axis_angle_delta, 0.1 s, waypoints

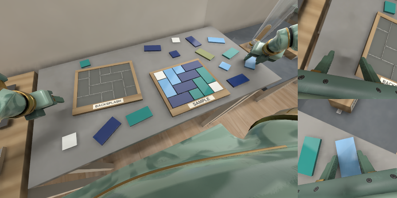R 393 -748 20, 32 -37 -87, -78 -63 -2, 49. L 479 240 70, 51 3 -86, 6 -100 0, 66. Base. Head -23 59. Camera 146 -26 453, 47 -20 -86, -39 -92 0

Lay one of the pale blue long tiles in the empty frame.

right position: 0.0 0.1 1.0; rotation: -0.45 0.25 -0.86 0.7; gripper: 4.5
left position: 0.0 0.0 0.0
base: 0.0 0.0 0.0
head: 0.4 -0.1
